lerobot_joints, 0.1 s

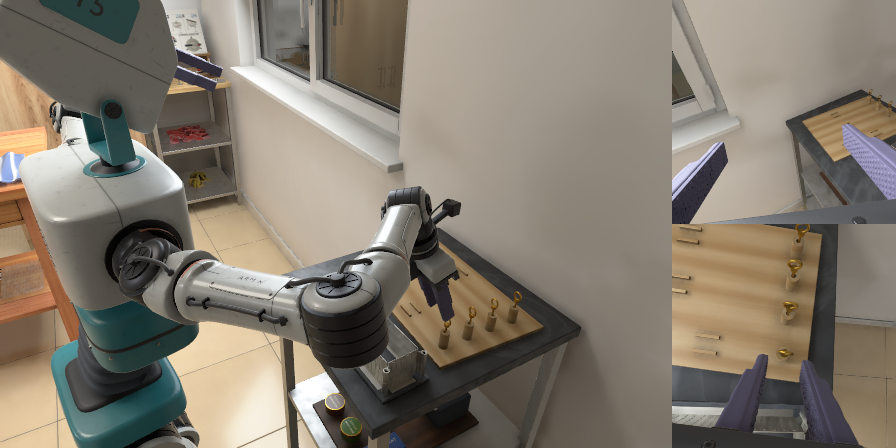R joints 126 69 -124 108 -95 72 51, 508 -389 127, 36 -8 -93, -22 -98 0, 36. L joints 99 82 -31 126 -71 80 25, 376 251 464, 78 -46 -42, -51 -86 -1, 128. Torso joints 391. Base. Camera -84 -820 719, 53 68 -50, 79 -61 0
{"right_j1.pos": 126.0, "right_j2.pos": 69.0, "right_j3.pos": -123.8, "right_j4.pos": 108.5, "right_j5.pos": -95.4, "right_j6.pos": 72.4, "right_j7.pos": 51.0, "right_grip.pos": 28, "left_j1.pos": 98.6, "left_j2.pos": 82.2, "left_j3.pos": -31.3, "left_j4.pos": 126.0, "left_j5.pos": -70.8, "left_j6.pos": 80.2, "left_j7.pos": 25.4, "left_grip.pos": 100, "t1.pos": 391.4, "forward.pos": 0.0, "left.pos": 0.0, "turn_left.pos": 0.0}

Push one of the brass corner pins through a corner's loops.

{"right_j1.pos": 122.4, "right_j2.pos": 65.8, "right_j3.pos": -123.5, "right_j4.pos": 103.0, "right_j5.pos": -95.1, "right_j6.pos": 69.0, "right_j7.pos": 49.2, "right_grip.pos": 28, "left_j1.pos": 98.6, "left_j2.pos": 82.2, "left_j3.pos": -31.3, "left_j4.pos": 126.0, "left_j5.pos": -70.8, "left_j6.pos": 80.2, "left_j7.pos": 25.3, "left_grip.pos": 100, "t1.pos": 391.5, "forward.pos": 0.0, "left.pos": 0.0, "turn_left.pos": 0.0}
